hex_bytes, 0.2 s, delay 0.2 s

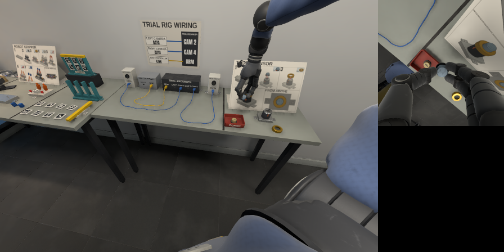R 300 396 685, -1 100 0, 85 1 52, 17, tips 0 -20 176, 15 19 178, -15 20 178. Base. Camera 548, 0 68 74, 100 0 0

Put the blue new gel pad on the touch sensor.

800800800800800800FC1800800800800800800800800800800800758
